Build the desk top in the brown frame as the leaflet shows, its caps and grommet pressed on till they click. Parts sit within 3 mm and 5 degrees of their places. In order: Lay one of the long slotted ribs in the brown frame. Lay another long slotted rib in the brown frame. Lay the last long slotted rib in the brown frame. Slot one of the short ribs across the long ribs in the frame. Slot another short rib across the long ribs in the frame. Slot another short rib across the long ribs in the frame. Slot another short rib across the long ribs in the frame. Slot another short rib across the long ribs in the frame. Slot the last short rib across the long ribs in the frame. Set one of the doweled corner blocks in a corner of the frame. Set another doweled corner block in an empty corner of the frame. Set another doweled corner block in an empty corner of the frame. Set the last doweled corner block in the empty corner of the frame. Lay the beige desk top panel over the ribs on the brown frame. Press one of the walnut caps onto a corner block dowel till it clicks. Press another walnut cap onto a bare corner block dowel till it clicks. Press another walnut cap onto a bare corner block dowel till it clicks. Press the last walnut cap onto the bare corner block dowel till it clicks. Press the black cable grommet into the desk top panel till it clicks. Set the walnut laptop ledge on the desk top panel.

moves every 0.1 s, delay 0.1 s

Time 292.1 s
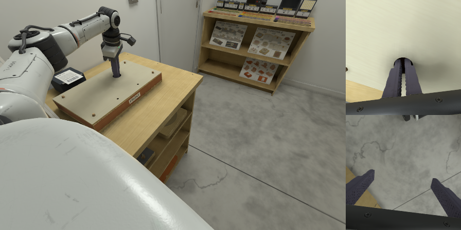C546 R611578218500600500472500596128e606528144 L428604415483598508496508400008e420539336 E541546

hold
hold
hold
E494500
E475500
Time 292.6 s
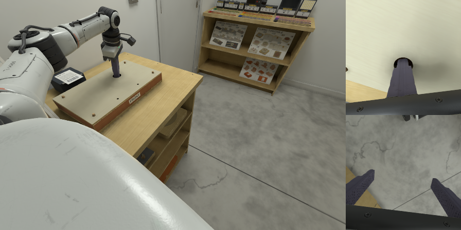C546 R611578218500600500471500596128e606528145 L427604414483598508497508400000e419539336 E541546

E447500
E415500
E387500
E364500
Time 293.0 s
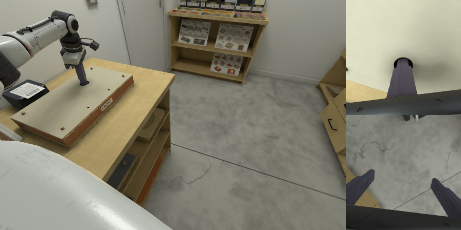C546 R609578254500600500443500582128e627528182 L373604383481598503528508404000e390539306 E523546

E350500
E344500
E349500
E362500
